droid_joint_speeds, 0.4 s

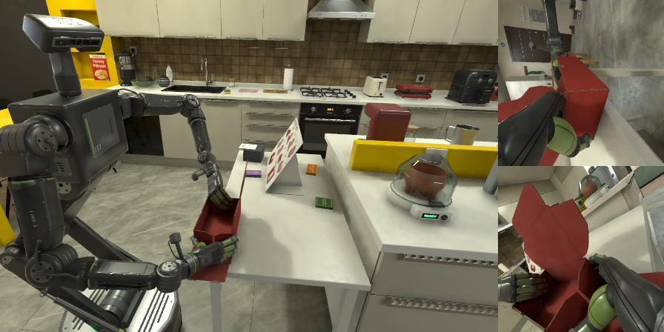R joints 9 22 -14 79 107 -48 -12, 476 -95 778, -8 97 -24, 99 10 5, 96, tips 15 -25 115, 21 122 113, 4 121 117, -12 121 113, -26 115 94. L joints 82 46 -125 102 -54 -7 73, 492 113 776, 69 -13 -71, 16 99 -3, 23, tips 15 -28 124, 21 -66 126, 4 -66 125, -12 -66 121, -27 -68 109. Torso joints 394. Base. Camera 630 -803 1394, -5 90 -43, 100 7 2

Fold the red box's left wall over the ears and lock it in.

[0.00, 0.00, 0.00, 0.00, 0.00, 0.00, 0.00, 0.00, 0.000, 0.012, 0.004, 0.000, -0.012, 0.007, 0.000, -0.005, 0.002, 0.000, 0.000, 0.000, 0.000, -0.009, 0.006, 0.00, 0.00, 0.00, 0.00, 0.00, -0.01, 0.00, 0.78, 0.000, 0.000, 0.000, -0.001, 0.004, -0.002, 0.000, 0.000, 0.000, 0.000, 0.000, 0.000, 0.000, 0.000, 0.000, 0.001, 0.000, 0.000, 0.000]
